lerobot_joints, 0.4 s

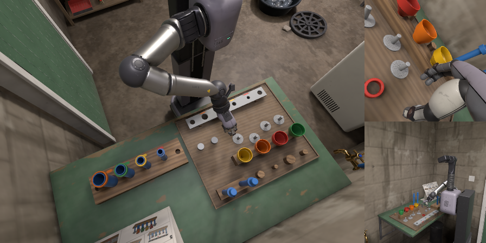R joints 126 61 34 138 -140 -55 91, 413 -147 97, 0 -1 -100, 100 6 0, 51, tips 13 7 105, 20 71 105, 5 71 105, -8 34 55. Torso joints 814. Base. Camera 570 -426 869, -33 15 -93, 49 87 -3
{"j1.pos": 125.7, "j2.pos": 60.5, "j3.pos": 33.7, "j4.pos": 138.3, "j5.pos": -139.7, "j6.pos": -55.0, "j7.pos": 90.7, "grip.pos": 64, "thumb_x.pos": 12.8, "thumb_y.pos": 7.1, "thumb_z.pos": 104.5, "index_x.pos": 19.8, "index_y.pos": 71.2, "index_z.pos": 105.4, "middle_x.pos": 5.1, "middle_y.pos": 71.2, "middle_z.pos": 105.1, "ring_x.pos": -8.1, "ring_y.pos": 34.0, "ring_z.pos": 55.0, "t1.pos": 814.2, "forward.pos": 0.0, "left.pos": 0.0, "turn_left.pos": 0.0}

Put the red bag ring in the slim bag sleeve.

{"j1.pos": 114.3, "j2.pos": 51.7, "j3.pos": 37.6, "j4.pos": 137.9, "j5.pos": -149.7, "j6.pos": -54.9, "j7.pos": 99.8, "grip.pos": 64, "thumb_x.pos": 12.7, "thumb_y.pos": 7.4, "thumb_z.pos": 104.5, "index_x.pos": 19.8, "index_y.pos": 71.4, "index_z.pos": 105.4, "middle_x.pos": 5.1, "middle_y.pos": 71.3, "middle_z.pos": 105.2, "ring_x.pos": -8.1, "ring_y.pos": 34.0, "ring_z.pos": 55.1, "t1.pos": 814.2, "forward.pos": 0.1, "left.pos": 0.1, "turn_left.pos": 0.0}
